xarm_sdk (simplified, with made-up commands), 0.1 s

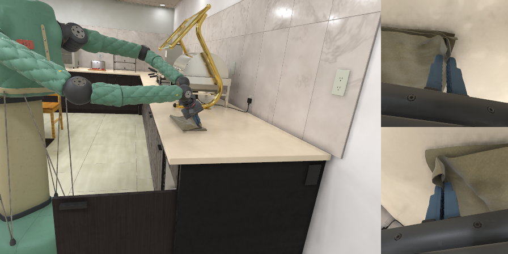R 806 529 901, 22 50 -84, -58 -62 -52, 3. L 659 674 901, 34 1 -94, 66 71 25, 8. Camera 1428 -616 1248, -49 83 -28, 85 53 8
right.set_servo_cartesian([806.2, 528.6, 901.5, -148.0, 8.5, -37.6])
right.set_gripper_position(20)
left.set_servo_cartesian([659.2, 673.7, 901.5, 165.1, 13.5, 133.5])
left.set_gripper_position(65)

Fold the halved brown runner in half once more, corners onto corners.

right.set_servo_cartesian([808.1, 529.6, 898.0, -147.7, 8.2, -37.6])
right.set_gripper_position(89)
left.set_servo_cartesian([660.3, 674.5, 896.3, 164.6, 13.7, 133.4])
left.set_gripper_position(91)
